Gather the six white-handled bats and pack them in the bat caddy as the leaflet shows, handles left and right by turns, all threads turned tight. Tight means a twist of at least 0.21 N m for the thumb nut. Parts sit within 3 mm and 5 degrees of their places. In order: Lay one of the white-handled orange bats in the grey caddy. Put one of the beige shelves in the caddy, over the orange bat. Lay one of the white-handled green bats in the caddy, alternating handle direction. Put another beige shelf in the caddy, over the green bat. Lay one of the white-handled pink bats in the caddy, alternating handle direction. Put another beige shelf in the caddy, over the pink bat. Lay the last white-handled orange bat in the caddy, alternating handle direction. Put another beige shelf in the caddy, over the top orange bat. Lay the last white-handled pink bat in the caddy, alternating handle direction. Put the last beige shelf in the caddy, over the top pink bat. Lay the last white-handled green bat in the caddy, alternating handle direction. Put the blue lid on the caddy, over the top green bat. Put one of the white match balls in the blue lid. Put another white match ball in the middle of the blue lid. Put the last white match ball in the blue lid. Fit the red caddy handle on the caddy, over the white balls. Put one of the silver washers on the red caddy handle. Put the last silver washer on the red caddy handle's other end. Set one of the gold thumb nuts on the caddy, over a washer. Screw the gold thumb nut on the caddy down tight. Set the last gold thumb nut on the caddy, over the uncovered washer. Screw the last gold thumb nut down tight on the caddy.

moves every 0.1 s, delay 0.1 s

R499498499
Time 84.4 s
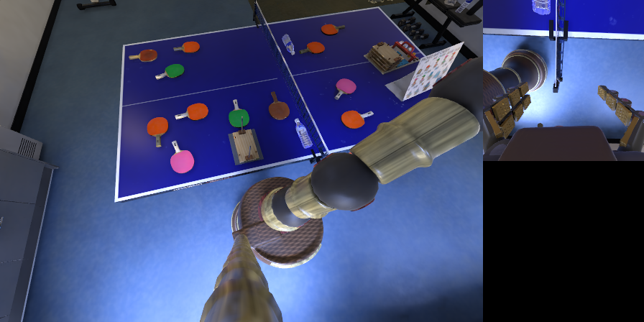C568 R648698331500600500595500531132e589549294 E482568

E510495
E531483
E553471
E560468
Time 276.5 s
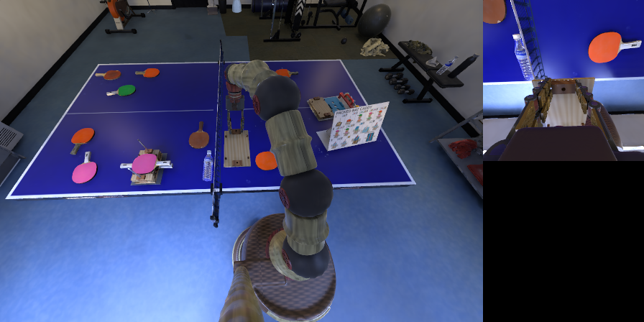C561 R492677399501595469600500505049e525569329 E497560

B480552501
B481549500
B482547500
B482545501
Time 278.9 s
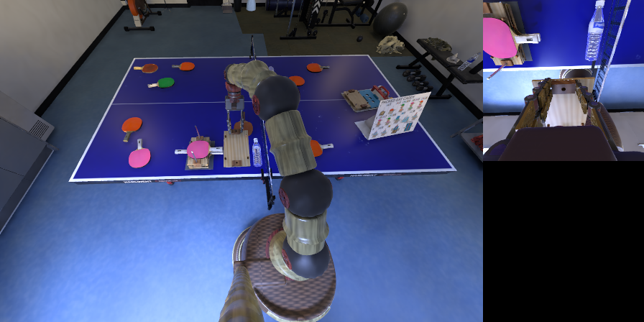C561 R492677399501595469600500505049e525569328 E497560

B500546500
B500537501
B500527501
B500514500
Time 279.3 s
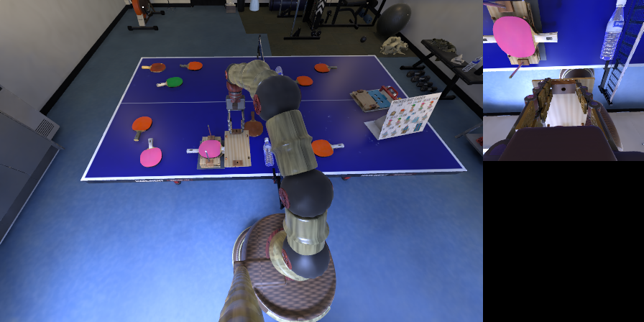C561 R494677399502595469600500505049e526569328 E497560

B501509500
B504516500
B508529500
B512542500
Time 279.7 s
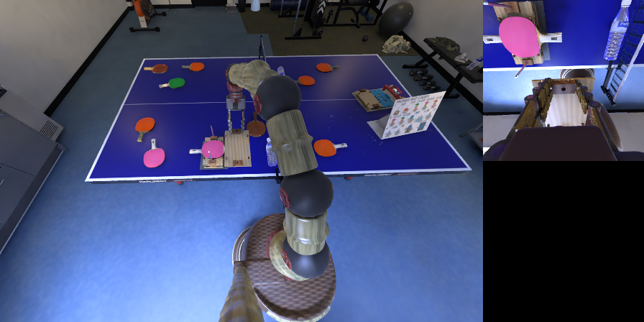C560 R491677400500595469600501505049e521570328 E497560

B514551501
B515554501
B514550500
B512543500
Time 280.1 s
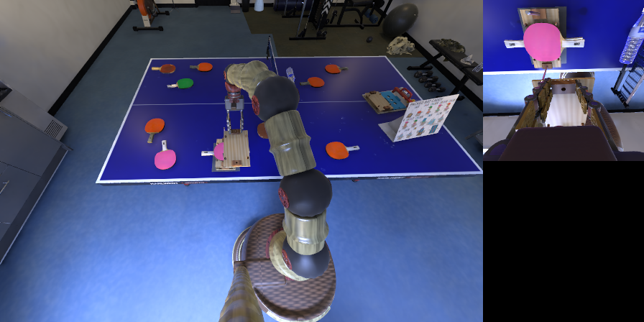C561 R492678399502595469600500505049e526570327 E497560

B508531500
B504516500
B504505501
B508503501
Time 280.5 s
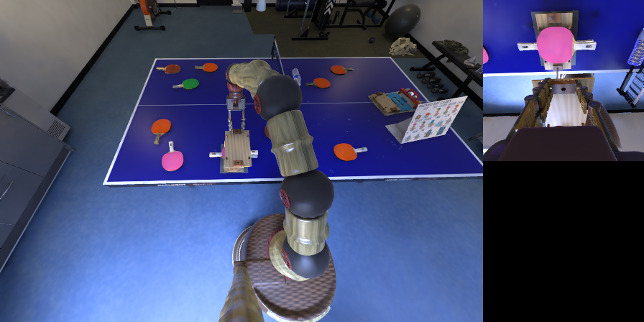C561 R494677399502595469600500505049e525568327 E497560

B515506500
B522509500
B527510500
B530511500
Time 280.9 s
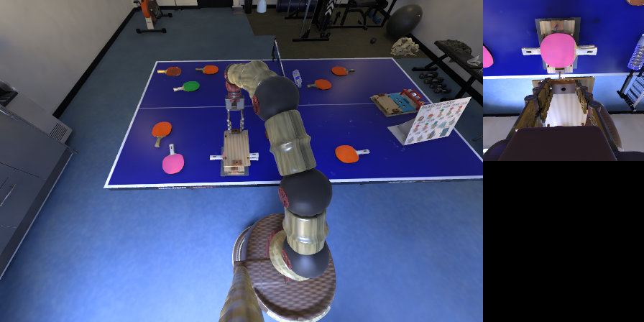C560 R491677400501595469600500505049e522570328 E497560

B530512500
B529511500
B526510500
B521508500
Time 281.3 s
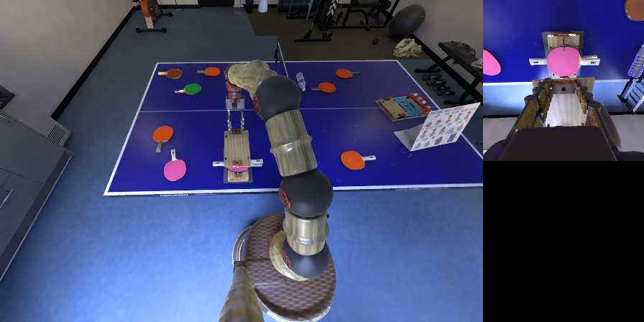C561 R493677399501595469600500505049e523569326 E497560

B514506500
B507503500
hold
hold
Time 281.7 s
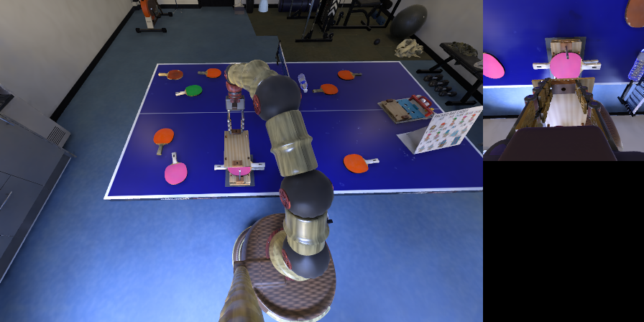C561 R493677398501595468600500505049e523569326 E497560

hold
hold
hold
hold
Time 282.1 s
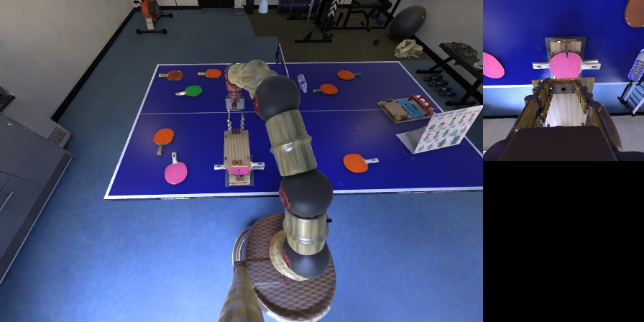C561 R492677400501595469600500505049e522569328 E497560

hold
hold
R502501498
R503505498
